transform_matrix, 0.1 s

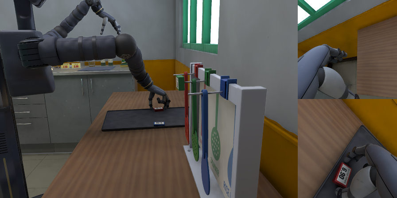R 639 -121 24, 0 0 -100, 97 -24 0, 60, tips 15 9 124, 24 84 125, 7 84 125, -10 40 66, -21 39 60. L 528 308 438, 0 0 -100, -100 0 0, 96, tips 15 12 123, 21 -106 124, 4 -106 125, -13 -107 122, -28 -104 102. Base. Camera 59 -1209 377, 42 87 -24, 90 -44 -3
right matrix: 0.239 0.971 -0.003 0.639 0.971 -0.239 0.001 -0.121 0.000 -0.003 -1.000 0.024; gripper: 0.060; thumb: 0.015 0.009 0.124; index: 0.024 0.084 0.125; middle: 0.007 0.084 0.125; ring: -0.010 0.040 0.066; little: -0.021 0.039 0.060
left matrix: 0.000 -1.000 -0.001 0.528 -1.000 0.000 0.000 0.308 0.000 0.001 -1.000 0.438; gripper: 0.096; thumb: 0.015 0.012 0.123; index: 0.021 -0.106 0.124; middle: 0.004 -0.106 0.125; ring: -0.013 -0.107 0.122; little: -0.028 -0.104 0.102
base: 0.000 0.000 0.000

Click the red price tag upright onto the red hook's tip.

right matrix: 0.239 0.971 -0.001 0.640 0.971 -0.239 0.000 -0.121 0.000 -0.001 -1.000 0.021; index: 0.024 0.085 0.125; middle: 0.007 0.085 0.125
left matrix: 0.000 -1.000 0.000 0.528 -1.000 0.000 0.000 0.308 0.000 0.000 -1.000 0.438
